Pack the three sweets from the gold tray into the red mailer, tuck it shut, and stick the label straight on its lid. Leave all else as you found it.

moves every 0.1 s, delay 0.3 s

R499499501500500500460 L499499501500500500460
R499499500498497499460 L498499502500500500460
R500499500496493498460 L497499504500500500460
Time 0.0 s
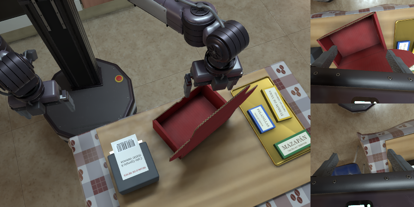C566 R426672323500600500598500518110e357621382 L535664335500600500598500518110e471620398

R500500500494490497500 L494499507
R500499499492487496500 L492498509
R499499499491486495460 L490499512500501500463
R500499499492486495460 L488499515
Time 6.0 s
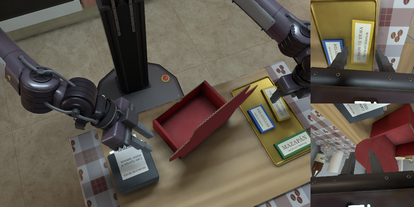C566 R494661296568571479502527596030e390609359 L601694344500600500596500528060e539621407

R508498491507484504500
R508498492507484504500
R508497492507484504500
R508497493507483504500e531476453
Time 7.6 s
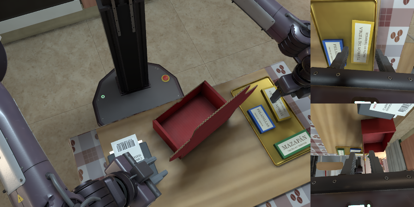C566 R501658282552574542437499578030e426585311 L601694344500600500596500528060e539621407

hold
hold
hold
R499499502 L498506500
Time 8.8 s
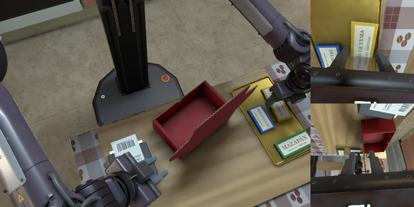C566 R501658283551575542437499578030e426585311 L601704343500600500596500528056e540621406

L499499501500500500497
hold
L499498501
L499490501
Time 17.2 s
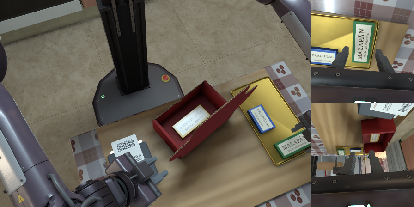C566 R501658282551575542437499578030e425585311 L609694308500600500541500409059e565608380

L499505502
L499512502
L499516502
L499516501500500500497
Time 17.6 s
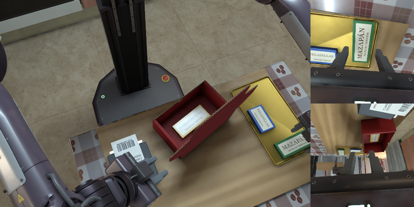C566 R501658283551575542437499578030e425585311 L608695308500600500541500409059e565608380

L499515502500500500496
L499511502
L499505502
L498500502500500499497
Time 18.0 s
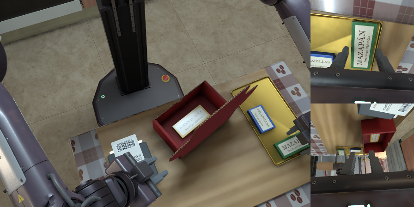C566 R501658282551575542437499578030e425585311 L609703308499600500541500409059e567604375

L498498502
L498498502500500500497
hold
L498496501
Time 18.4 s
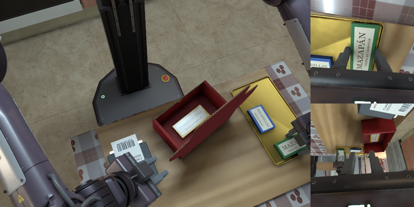C566 R501658283551575542437499578030e425585311 L609705308500600500541500409052e568603374

L498489502500500500496
L496480505500500500509
L491474516
L486472526500499500500
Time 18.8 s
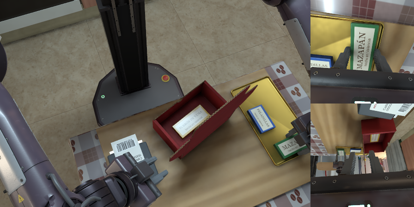C566 R501658282551575542437499578030e425585311 L609703308500600500541500409051e567604376

L482475535500497500500
L479480541500497500500
L477485544500497500500
L475488544500497500500
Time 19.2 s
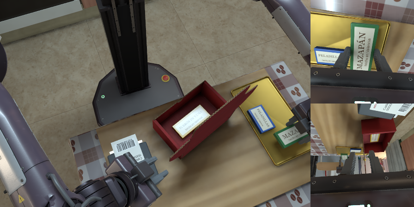C566 R501658283551575542437499578030e425585311 L604692318501600500543500410051e559615392

L473490544501497500500
L471490543501497500500
L467490538500497500500
L462490533500497500500
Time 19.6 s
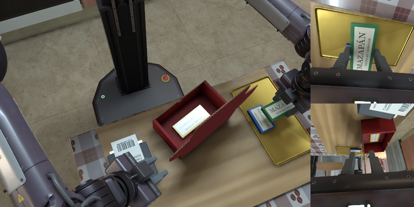C566 R501658283551574542437499578030e426585311 L593686338502600500547499412052e543621408

L457490524500497500500
L453490514499497501500
L451492502499497501500
L451494492500496501500
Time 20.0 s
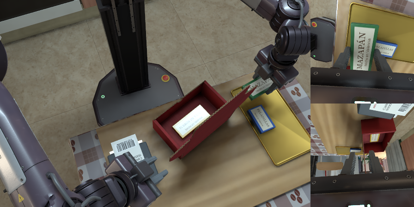C566 R501658283551574542437499578030e426585311 L577681352502600500551498414052e526620422

L453496484500496501500
L455499478500496501500
L457502474500496501500
L459504472500497501500
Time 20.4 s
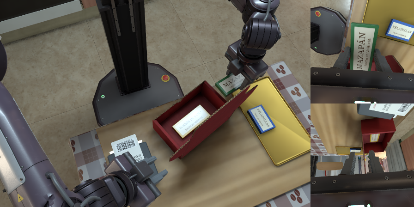C566 R501658283552574542437499578030e426585311 L556679349501600499556498417052e525618431

L461505470500497501500
L463506470500496501500
L472507475
L482506481500499500500
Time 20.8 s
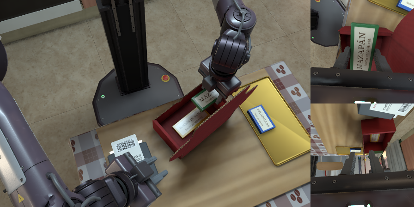C566 R501658283551574542437499578030e426585311 L537680337501600500560500420052e532620425

L491503490
hold
hold
L500499501
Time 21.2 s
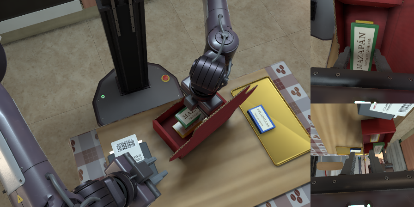C566 R501658282552574542437499578030e426585311 L528683328501600501562500422052e535621416

hold
L500502500
L501508500
L501516501
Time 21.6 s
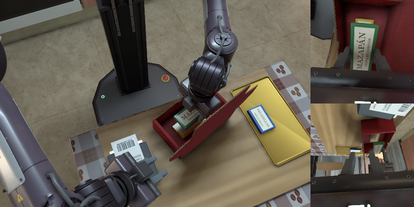C566 R501658283552574542437499578030e426585311 L528683328500600500562500422052e535621416

L501525501
L500529501
L500524501
L500517501
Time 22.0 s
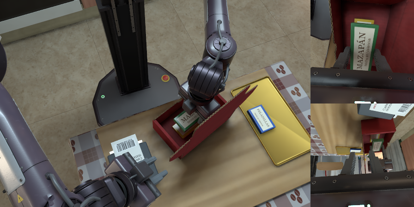C566 R501658283552574542437499578030e426585311 L528691328500600500562500422052e538621415

L500513502
L500509501500499500510
hold
hold
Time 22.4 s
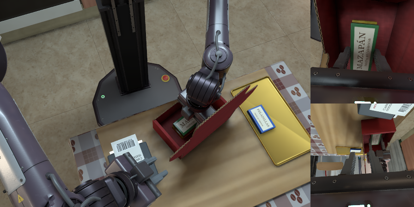C566 R501658282552574542437499578030e426585311 L528700328500600500562500422052e542621413

hold
hold
hold
hold
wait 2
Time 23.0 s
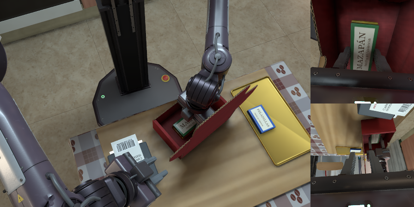C566 R501658283552574542437499578030e426585311 L528701327500600500563500422052e542621412

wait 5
L501500502
hold
hold
hold
L501490502
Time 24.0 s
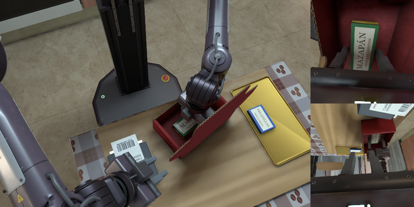C566 R501658283552574542437499578030e426585311 L528701328500600501563500422062e542621413

L503479504499499500500
L511470512498494500500
L519466523498489500500
L526470529499486499500
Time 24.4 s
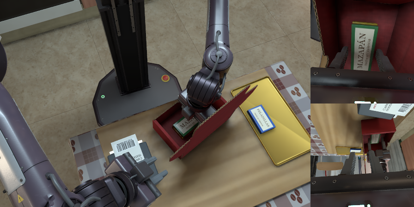C566 R501658282552574542437499578030e426585311 L529697328500600500563500423062e541621415

L531476530499483499500
L534482529499482500500
L535486526500482500500
L537491521501482500500
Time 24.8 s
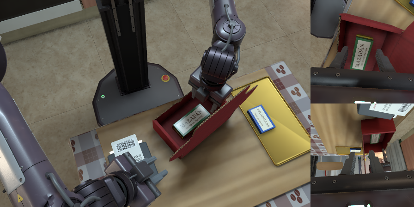C566 R501658283552574542437499578030e426585311 L540683339501600497578497438062e535619429

L539494516501482501500
L541497510501482501500
L541499505501482501500
L541501499501482501500
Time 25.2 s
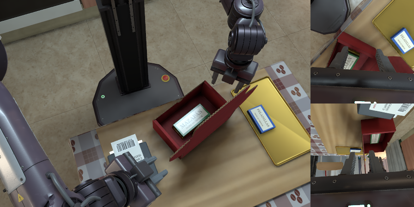C566 R501658283552574542437499578030e426585311 L557679349500600498592499462062e524617433

L540502495501482501500
L538503489501482501500
L534504484501483501500
L528507480501482500500
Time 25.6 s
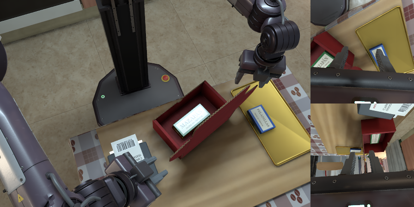C566 R501658283552574542437499578030e426585311 L575680349498600500599502489062e523620421

L520511476501482499500
L509517473500483499500
L500522474499483498500
L495522481500486498500
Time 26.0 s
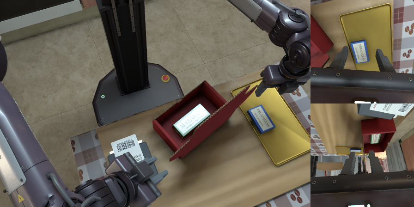C566 R501658283551575542437499578030e426585311 L588684339497600501599503517062e533621409

L494517488500491498500
L495509494499496498500
hold
L499499501500500500500
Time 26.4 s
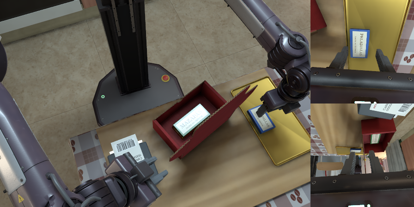C566 R501658282551575542437499578030e426585311 L587693330499600501593500537062e539621405

hold
L499501501500500500497
L499506500499500500496
L499512501
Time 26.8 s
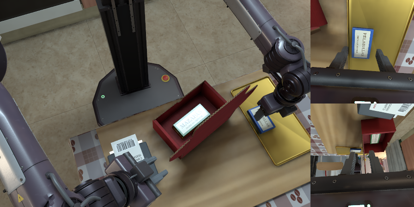C566 R501658283552575542437499578030e426585311 L586694330500600500593500538062e539621405

L499516501500500500500
L499517501
L499516500500500500497
L499513501
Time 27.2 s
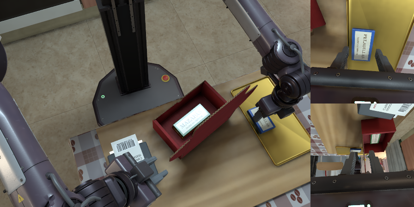C566 R501658283552574542437499578030e426585311 L586699330500600500593500538058e540621404

L499506501500500500497
hold
L499500501
hold
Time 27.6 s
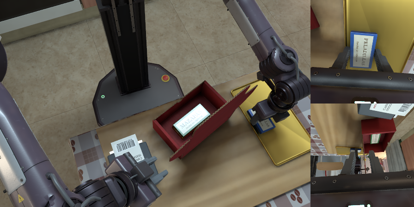C566 R501658282551575542437499578030e426585311 L586704329500600500592500538053e541621403

hold
L500498501
L500490502
L501479503499502500500
L505470511499507501500
L508465520500513502500
L507469525500516503500
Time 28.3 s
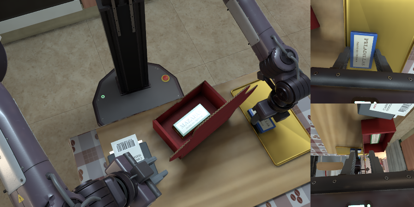C566 R501658282551574542437499578030e426585311 L586701330500600500593500538053e540621405

L504476527500517503500
L497481527501518502500
L488483525501518501500
L477487524501518501500
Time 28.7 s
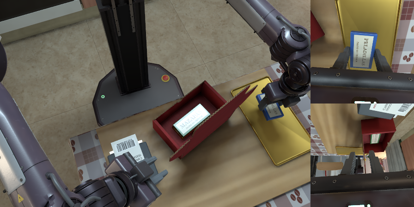C566 R501658283551574542437499578030e426585311 L589688338496600500598504518053e534621409

L468490521501518500500
L461493517500517499500
L456496513500518499500
L454499505500518500500
